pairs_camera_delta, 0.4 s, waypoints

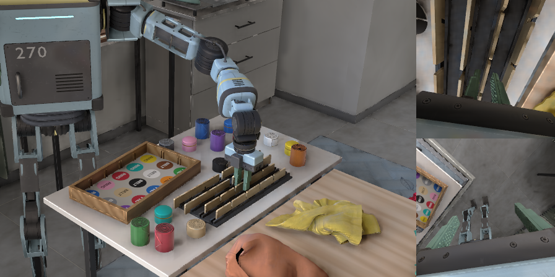R -625 -151 1666, -4 89 46, -97 8 -24, 110. L 104 139 1891, -3 89 46, 76 32 -57, 22. Base. Camera 1025, 3 -89 -46

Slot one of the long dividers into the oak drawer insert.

R: position x=+0 y=+0 z=+0 | L: position x=-1 y=+0 z=+0 grip=-19 | base forward=+0 left=+0 turn_left=+0.0
